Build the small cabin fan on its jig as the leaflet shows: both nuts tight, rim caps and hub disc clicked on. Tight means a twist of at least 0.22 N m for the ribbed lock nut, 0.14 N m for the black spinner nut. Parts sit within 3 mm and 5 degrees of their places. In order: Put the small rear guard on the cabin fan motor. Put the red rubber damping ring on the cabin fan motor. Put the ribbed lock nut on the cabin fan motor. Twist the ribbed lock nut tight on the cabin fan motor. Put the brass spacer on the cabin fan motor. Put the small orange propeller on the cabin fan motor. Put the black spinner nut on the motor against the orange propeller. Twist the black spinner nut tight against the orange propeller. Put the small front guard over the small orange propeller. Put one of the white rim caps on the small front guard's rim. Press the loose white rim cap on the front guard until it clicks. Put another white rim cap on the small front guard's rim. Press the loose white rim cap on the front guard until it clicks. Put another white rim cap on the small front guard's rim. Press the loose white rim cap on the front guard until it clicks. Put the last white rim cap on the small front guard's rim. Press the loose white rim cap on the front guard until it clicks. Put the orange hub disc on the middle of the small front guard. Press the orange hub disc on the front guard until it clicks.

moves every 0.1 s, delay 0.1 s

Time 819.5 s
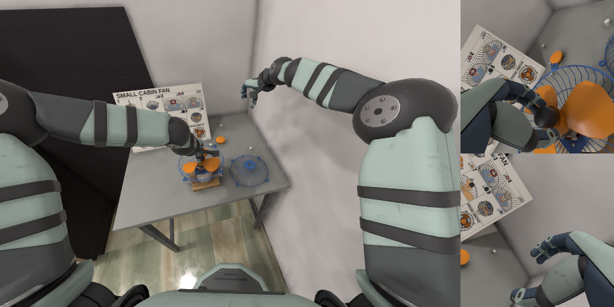C549 R518579391491598520454478586048t513508605i520569605m505569605r491534555e555529292 L469613348500600500516500401030t513482605i520439605m505439605r492466555e430527290

L500500499500493501500i500506500m500505500
L500500499500518500500t500496499i500502499m500502499
L499500499500538500500t501491498i500504499m500504498r500500498e453505493
L499499498500549500500t501487496i499505498m500506497e443508488
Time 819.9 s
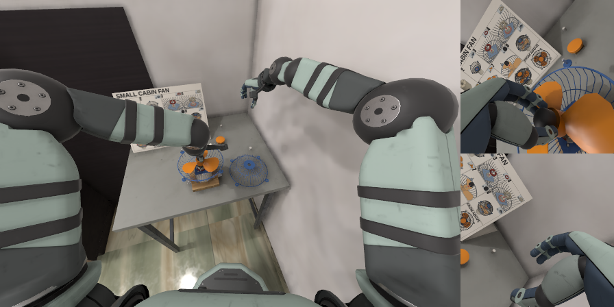C549 R518579391491598520454478586048t513508605i520569605m505569605r491534555e554529292 L469613348499600501530501405023t513478605i520443606m505443606r492466555e435526291

L499499499499554500500m500506498r500500497e446510485
L500499499499556500500i499507499
L501499499500558500500t499489497m500506498r500500498
L502499499500559500500r500500498
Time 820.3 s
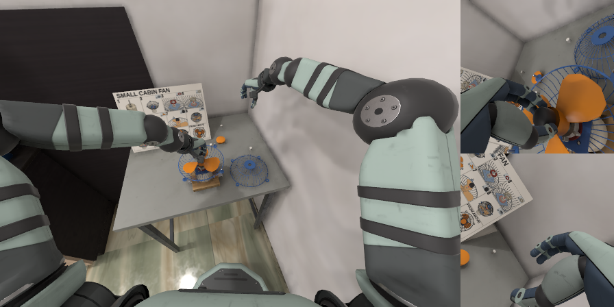C549 R518579391491598520454478586048t513508605i520569605m505569605r491534555e555529292 L470613348500600500456500410021t514476604i520443605m505443605r492466553e414530285

L502499499500559500500r500500498
L502499498500559500500
L502499498500560500500t500488497r500500498
L502499498500560500500
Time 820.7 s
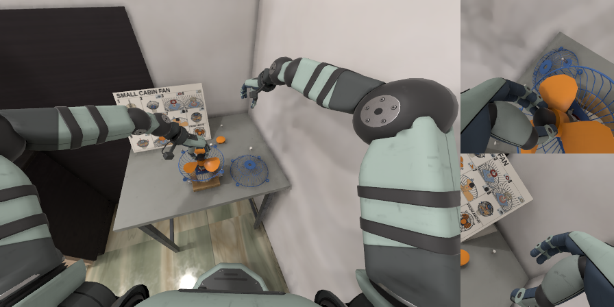C549 R519579391491598520454478586048t513508605i520569605m505569605r491534555e556529292 L470613347500600501403501475021t513477604i520444605m505444605r492466550e412536288

L503499497500560501500
L503499497500559501500t499489497i499504499m500504499r500499499
L503499496499550501500t500495499i500501500m500501500r500499500
L503499496499537501500t500499500i500499500m500499500r500500501
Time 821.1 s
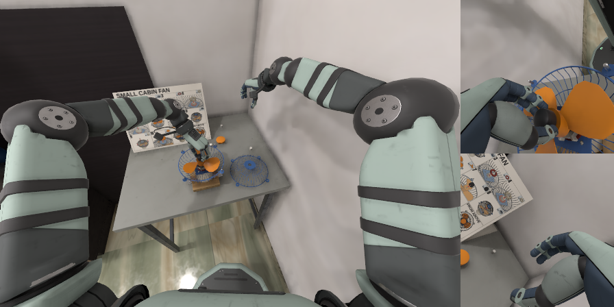C549 R519579391491598520454478586048t513508605i520569605m505569605r491534555e555529291 L470613347501600501418500558021t513478605i520445605m505444605r492466549e429540298

L502499497500512501500t500499500
L502500497500486500500t499499500i500498500m500498500
L501500498500463500500t499499499i500498500m500498500
L500500498500449500500t499500499i500497500m500497500
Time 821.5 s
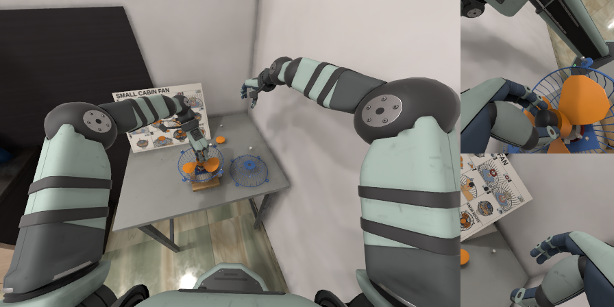C549 R518579391491598520454478586048t513508605i520569605m505569605r491534555e555528291 L469613347501600500432501574025t514482605i520444605m505443605r492466550e434542301

L500499498500441500500t500500499i500496500m500497500e451491478
L501498499500439500500m500498500
L500498499500440500500t500501500
L500499500501441500500i500499500
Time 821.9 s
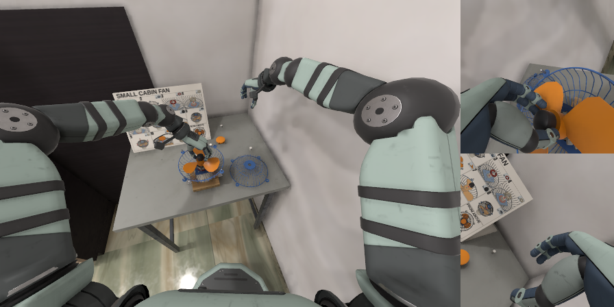C549 R519579391491598520454478586048t513508605i520569605m505569605r491534555e555529292 L470613347501600500400501503029t513482604i520440605m505440605r492466550e416537292

L500499500501441500500m500499500r500500503
L501499500501442500500r500500504
L501498500501443500500r500500504e519486501
L501499500501443500500t500499500r500500503
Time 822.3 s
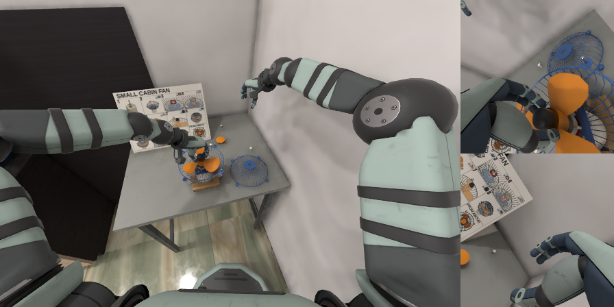C549 R519579391491598520454478586048t513508605i520569605m505569605r491534555e555529292 L470613347500600500433500426031t513483604i520439605m505439605r492466552e410533285

L501499500501444500500
L501499500501445500500i500501500m501499501
L501499500501451500500t500497500i500504500m501503501r500500501
L501499500501461500500t500495500i500505500m500504500
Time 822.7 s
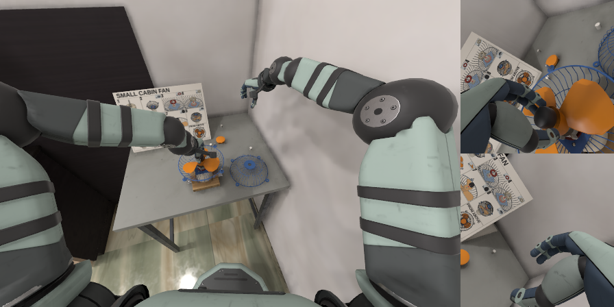C549 R518579391491598520454478586048t513508605i520569605m505569605r491534555e555529292 L469613347500600500509500400031t513482604i520439605m505439605r492466555e429525289

L500500499501482501500i500505500m500506500
L500500499500508501500t500496500
L499500498499531500500i500502499m500502499
L499500498499546500500t500493498i499504499m500504498r500500498e443507492
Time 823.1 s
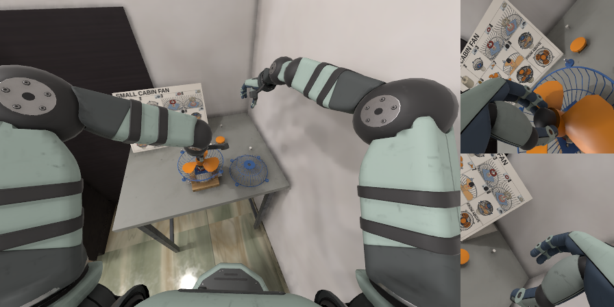C549 R518579391491598520454478586048t513508605i520569605m505569605r491534555e554529292 L469613348499600501529501404023t513479605i520443606m505443606r492466556e434525289

L499500498500553500500t500488496i499506498m500506497
L500500498500556500500t500489497i499507498r500500497
L501499498500557500500t500489497i499508498m500507498
L501499499500558500500r500500498
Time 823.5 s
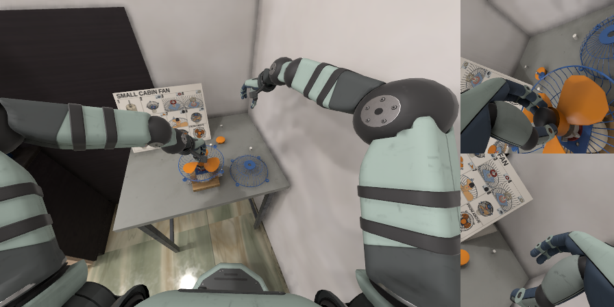C549 R518579391491598520454478586048t513508605i520569605m505569605r491534555e555529292 L470614347500600500464500407021t514477604i520443605m505443605r492466554e416529286

L501499499500559500500r500500498
L501499498500560500500r500500498
L502499498500560500500
L502499498499560501500t500488497m500506498r500500498
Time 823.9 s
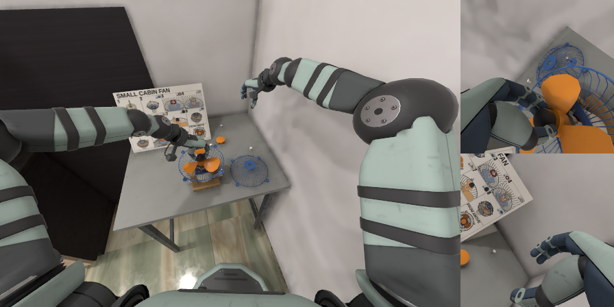C549 R519579391491598520454478586048t513508605i520569605m505569605r491534555e556529292 L470613347500600501406501466021t513478604i520445605m505444605r492466551e411536287

L502499497499560501500
L502499497500560500500
L502499497500554500500t500493498i500503499m500503499
L502499497500543501500t500499500i500499500m500499500r500500501
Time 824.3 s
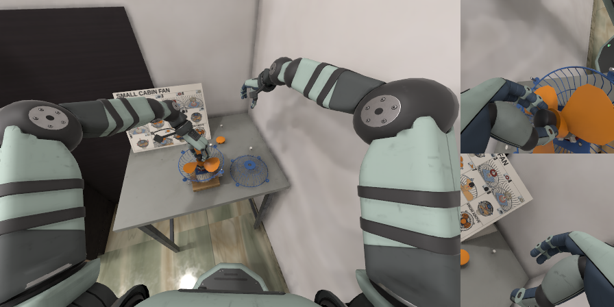C549 R519579391491598520454478586048t513508605i520569605m505569605r491534555e555529291 L469613347501600501419501559021t513479604i520446605m505445605r492466549e432541300

L502499496499528501500t499500500
L502499496499513500500t499500500i500499500m500498500
Li500498500m500498500
Lt499498499m500498500
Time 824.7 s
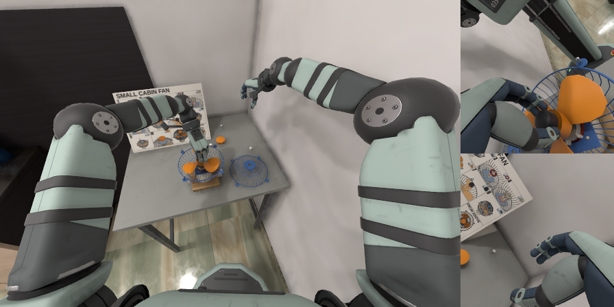C549 R518579391491598520454478586048t513508605i520569605m505569605r491534555e555529291 L469613347501600500444501583025t514483605i520445605m505444605r492466550e438543302

Lt499500499i500496500m500497500
L501500499500494501500i500497500
L501500499500483501500
L500499499501468500500
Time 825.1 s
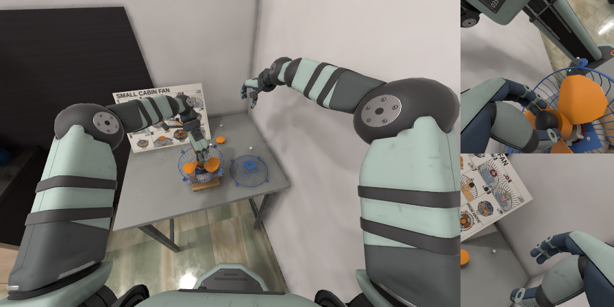C549 R518579391491598520454478586048t513508605i520569605m505569605r491534555e555529291 L470613347501600499442501581030t514484604i520441605m505441605r492466550e438543302

L500499499501453500500t499498500
L499499498501444499500e451492480
L499499498500442499500t500499500
L500498499500441500500
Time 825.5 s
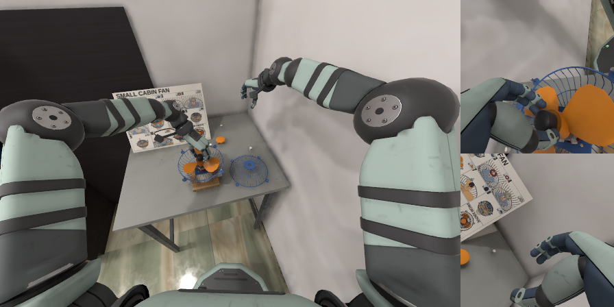C549 R518579391491598520454478586048t513508605i520569605m505569605r491534555e555529291 L470613347500600500405500532030t513483604i520440605m505440605r492466550e422538295

L501498500501441500500i500499500m500499500r500500502
L501499500501441500500r500500503e480495483
L500499500501441500500r500500504
L500499501501442500500r500500503
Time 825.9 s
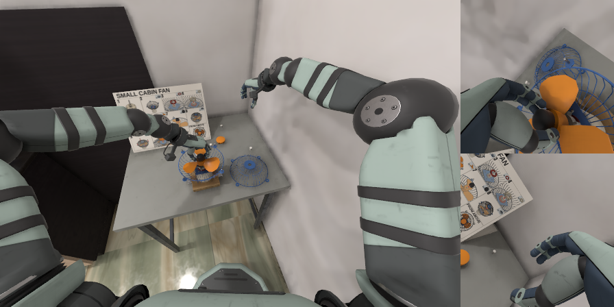C549 R519579391491598520454478586048t513508605i520569605m505569605r491534555e555529292 L470613347500600500414500449030t513482604i520440605m505439605r492466552e409535286

L501499500501444500500r500500502
L502498500502444500500
L501499500502444500500r500500501
L501499500501447500500t500498500i500502500m500502500
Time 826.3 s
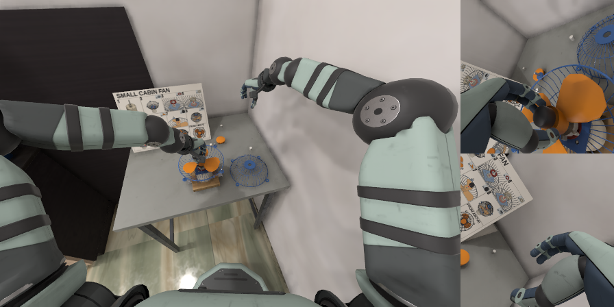C549 R519579391491598520454478586048t513508605i520569605m505569605r491534555e555529292 L470613347500600500481500402030t513482604i520439605m505439605r492466555e420528287

L501499500501457500500t500496500i500504500m500504500
L501500500501473500500m500504500
L500500499500498500500t500497500i500504500m500504500e502504504
L500500498499522500500t500497500m500499500
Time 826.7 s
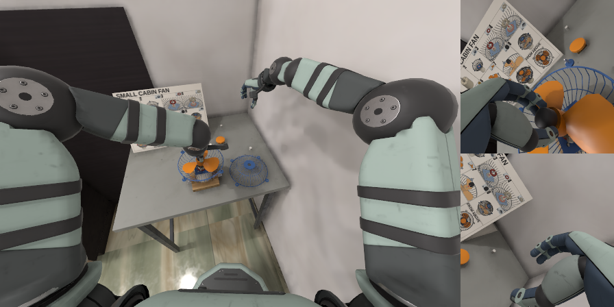C549 R518579391491598520454478586048t513508605i520569605m505569605r491534555e554529292 L469613348500600501541501409025t513479604i520442605m505442605r492466555e440525291

L499500498499541500500t499500500i500499500m500501500
L499500498500551500500t500495499i500502499m500503499r500500499e445506486
L499499498500555500500t500491498i499505499m500506498r500500497
L501499498500556500500t501489498m500506498
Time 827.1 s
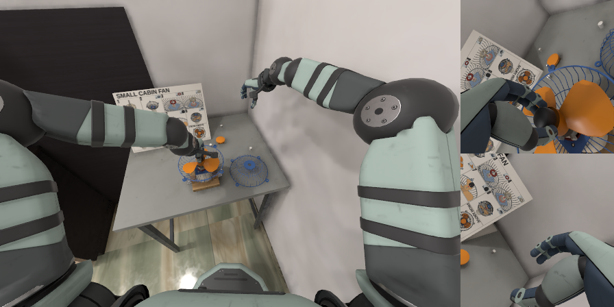C549 R518579391491598520454478586048t513508605i520569605m505569605r491534555e555529292 L470613347500600500491500400024t513478604i520442605m505442605r492466555e424526287

L502499498499558500500t500491498i499506499
L502499498499559500500t501491497i499507498m500507498r500500498
L502499498500560500500t501490497r500500498
L503499498500560500500r500500498
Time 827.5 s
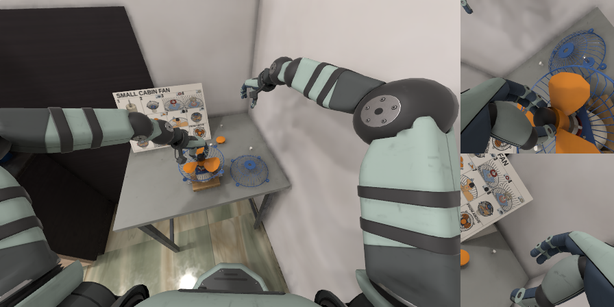C549 R519579391491598520454478586048t513508605i520569605m505569605r491534555e556529292 L470613347500600500420500440021t512477604i520443605m505443605r492466552e410533285

L503499497500559500500i500505499r500500498
L502499496500559500500
L502499496500560500500m500504498r500500498
L502499496500558501500t501491498i499503499m500503499
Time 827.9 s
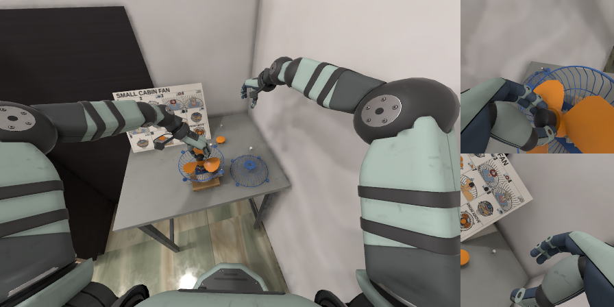C549 R519579391491598520454478586048t513508605i520569605m505569605r491534555e556529291 L470613347501600501402501522021t512478604i520445605m505444605r492466550e420537294

L503499495500548501500t500497500i500501500m500501500r500499500
L503498495499533501500t499500500i500499500m500499500r500500501
L502499496499507501500t499499499
L501500498500481501500t499498499i500497500m500498500
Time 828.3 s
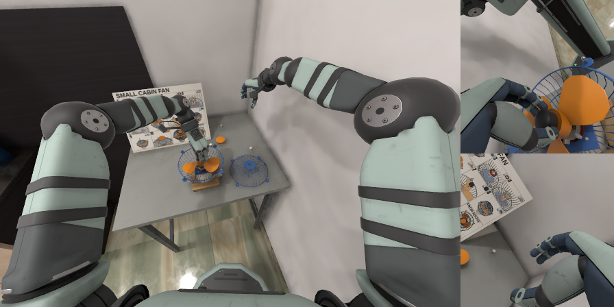C549 R518579391491598520454478586048t513508605i520569605m505569605r491534555e555528291 L469613347501600500439500579023t513481605i520445605m505445605r492466549e436542301

L501500499500459500500t499498499m500498500
L501499499500446500500t500499499i500497500m500497500
L500499498500441500500t501499500e452490477
L500499498501440500500
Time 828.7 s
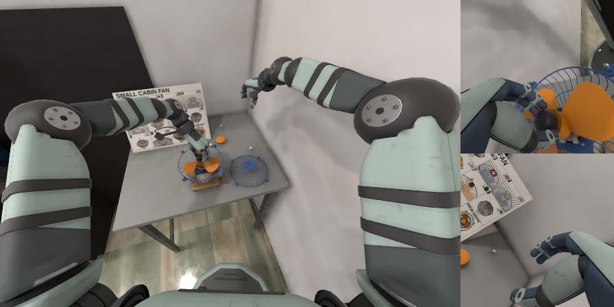C549 R518579391491598520454478586048t513508605i520569605m505569605r491534555e555528291 L470613347501600500409500541028t511483604i520442605m505442605r492466550e425538296

L499499499501440500500
L500498500501441499500m500499500r500500501
L500498500501441499500i500499500r500500503
L501499500501441500500t500501500m500499500r500500503
